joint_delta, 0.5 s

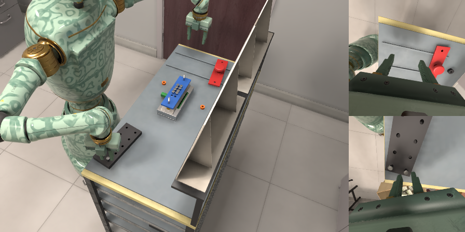R joints 111 78 -99 115 -122 108 -109, 432 -387 69, 0 1 -100, 93 37 0, 24. L joints 99 62 -75 106 140 -129 0, 484 332 129, -1 -1 -100, 100 -1 -1, 65. Torso joints 251. Base. Camera 845 -808 984, -23 59 -77, 91 41 4

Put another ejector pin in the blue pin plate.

R491501497500495491508500 B500500500
